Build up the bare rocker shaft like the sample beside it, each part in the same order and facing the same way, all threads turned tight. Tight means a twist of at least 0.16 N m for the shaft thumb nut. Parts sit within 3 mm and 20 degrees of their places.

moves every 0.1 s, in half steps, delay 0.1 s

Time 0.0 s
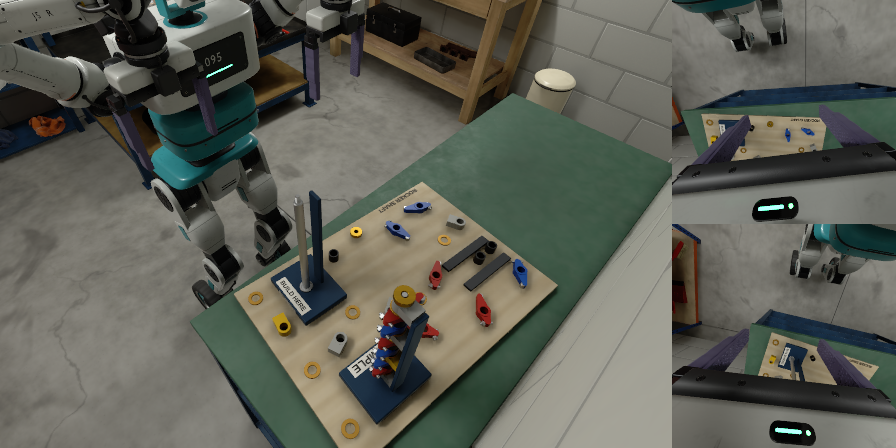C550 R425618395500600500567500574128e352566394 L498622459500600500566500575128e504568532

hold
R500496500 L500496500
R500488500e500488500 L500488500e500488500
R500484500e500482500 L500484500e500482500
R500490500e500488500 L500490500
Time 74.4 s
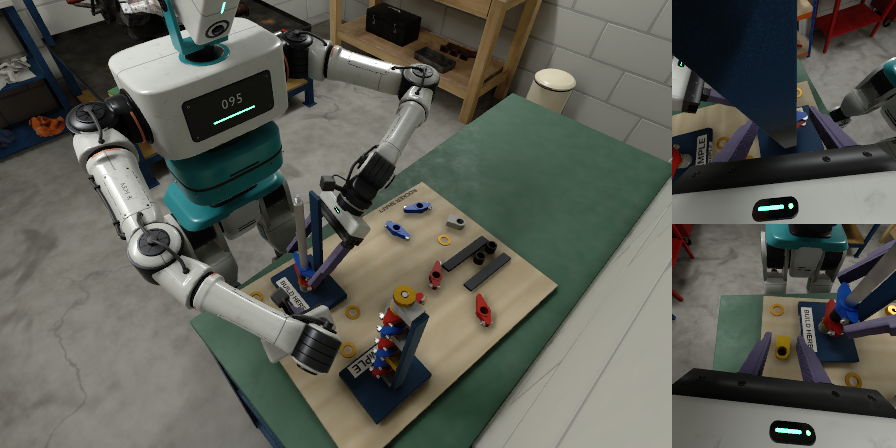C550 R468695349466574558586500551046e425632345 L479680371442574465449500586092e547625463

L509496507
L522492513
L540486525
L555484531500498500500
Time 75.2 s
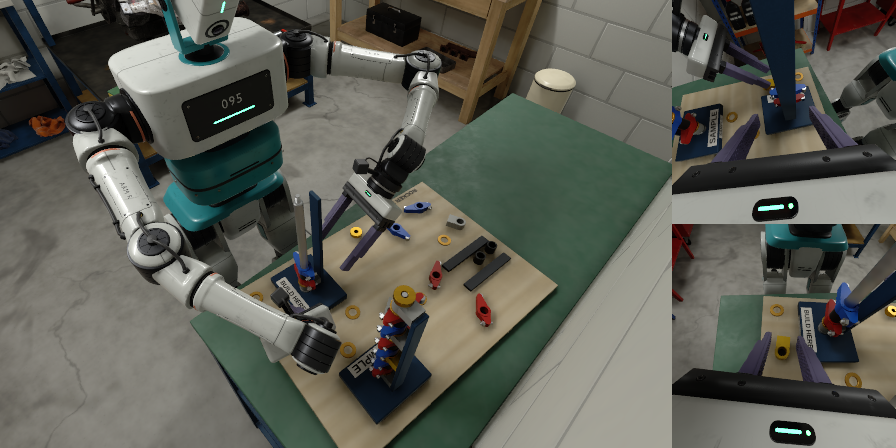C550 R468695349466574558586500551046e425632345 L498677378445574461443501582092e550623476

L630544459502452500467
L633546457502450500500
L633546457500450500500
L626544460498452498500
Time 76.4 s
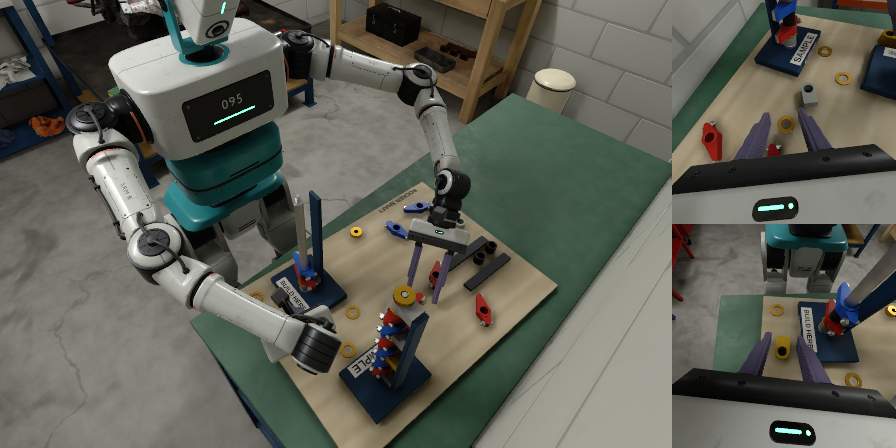C550 R468695349466574558586500551046e425632345 L547700363478574437406500533051e549632477

Le500494500
hold
hold
hold
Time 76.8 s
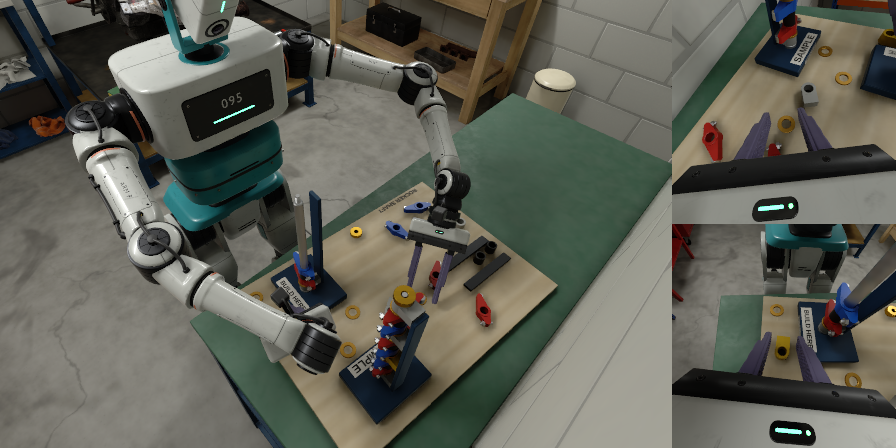C550 R468695349466574558586500551046e425632345 L547700363478574437406500533051e549631477

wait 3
L498508502500498500500
L499516504
L499516504
L500510502500500500460
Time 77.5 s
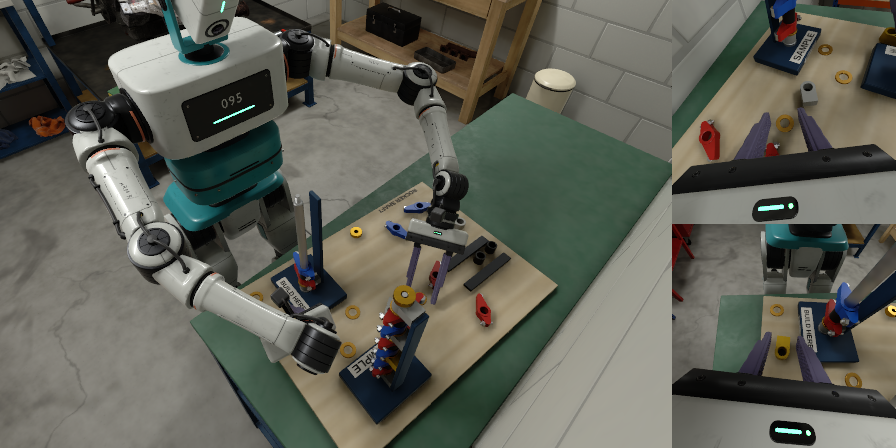C550 R468695349466574558586500551046e425632345 L547702364478574437405500532051e549632478

L502504500500500498460
L500500498500500500460
L500500500500500500460
L500500500500500500490
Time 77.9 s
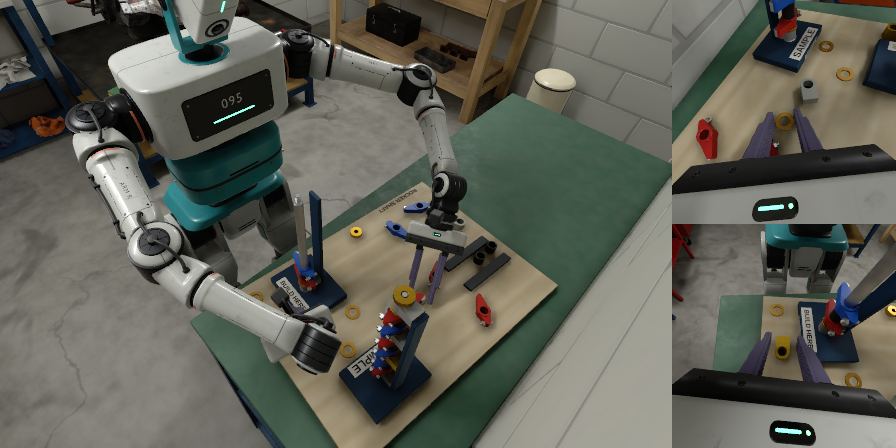C550 R468695349466574558586500551046e425632345 L547703364479574437405500532034e549632478

L500500500500500500490
L500498500500500500490
L500486500
L500466500
L496440501500502500500
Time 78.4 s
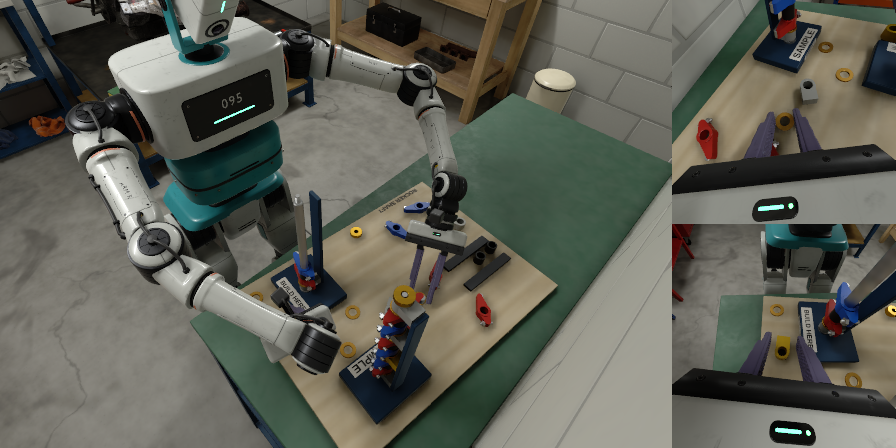C550 R468695349466574558586500551046e425632345 L547702364479574437405500532033e549632478

L486420502500504500500
L466404503500508500500
L444396506500512500500
L436394507500516500500e505448505
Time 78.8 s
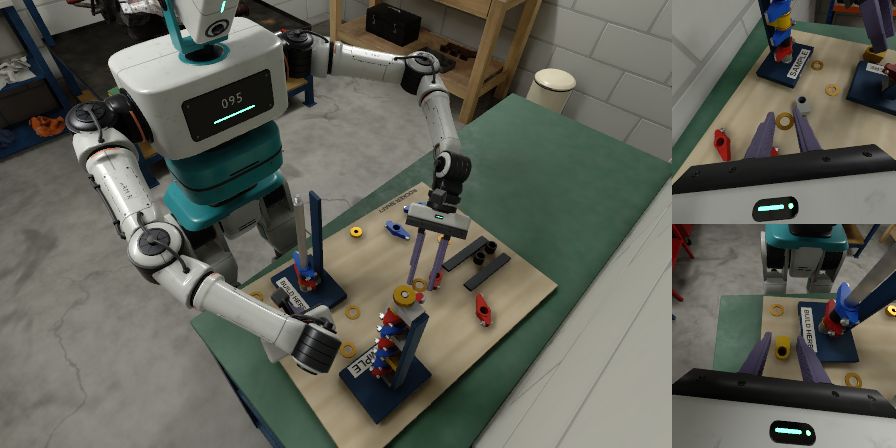C550 R468695349466574558586500551046e425632345 L543686364477574437406501535033e550624480

L434394507500516502500
L432392508500516502500
L432392508500516500500
L431394510500518500500
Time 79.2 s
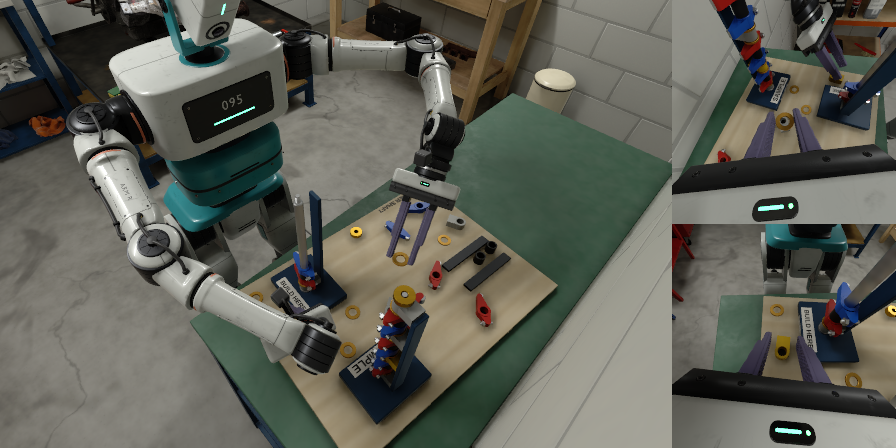C550 R468694349466574558586500551046e425632344 L527659366469574440411501546033e550612481

L429394512500518502500
L430396516500520502500
L426400521500522500500
L420406523500524500500e489454479
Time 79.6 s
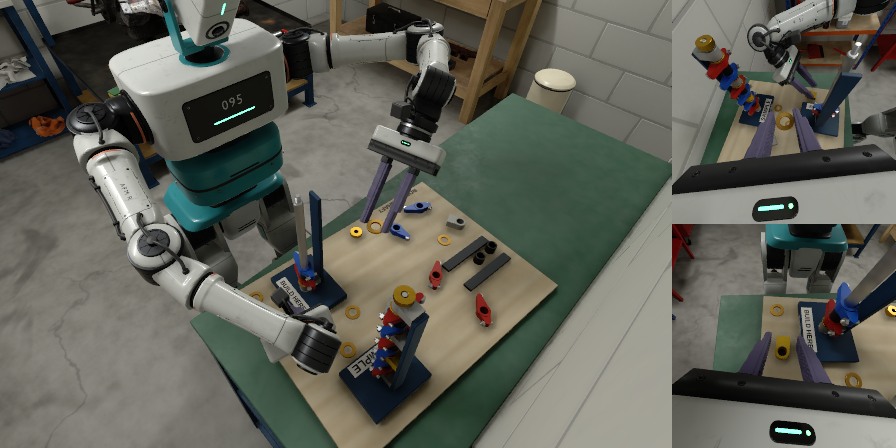C550 R468695349466574558586500551046e425632344 L514639368462574444418500557033e549605479

L415414524502526500500
L412440520500528500500
L415468516500526502500
L435488511500520502500
